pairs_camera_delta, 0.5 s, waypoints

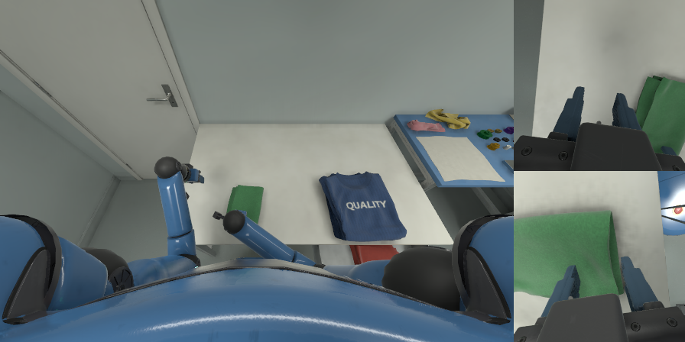R -68 238 779, 3 31 95, -12 94 -31, 56. L -271 41 770, 7 23 97, 100 -2 -7, 40. Base. Head 0 57. Camera 1632, 0 -54 -84

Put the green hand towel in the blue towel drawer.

R: position x=-2 y=+13 z=+20 rotation rx=-0.5 ry=-0.3 rz=-0.4 | base forward=+0 left=+0 turn_left=+0.0 | head pan=+0.2 tilt=+0.0
